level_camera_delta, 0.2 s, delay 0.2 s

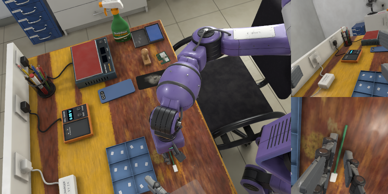R -39 915 342, 0 100 0, 97 0 25, 19. L -141 679 132, -66 7 74, 75 5 66, 128. Camera 935, -12 84 53, 99 14 0

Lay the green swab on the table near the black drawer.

R500493500500500500501 L500500500
